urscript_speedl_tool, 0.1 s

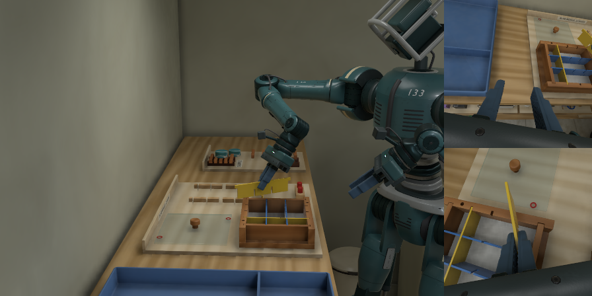R 111 573 1617, -54 82 -21, -36 0 93, 3. L 314 462 1265, -74 65 20, 26 0 97, 40. Base. Camera 702, 0 27 96, 100 2 0

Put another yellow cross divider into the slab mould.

speedl(in_tool([-0.019, -0.139, -0.006, -0.48, -0.04, 0.63]), a=5) # right
rq_move(254) # right
speedl(in_tool([0.000, 0.000, 0.000, 0.00, 0.00, 0.00]), a=5) # left
rq_move(161) # left
set_base([0.000, 0.000, 0.00])
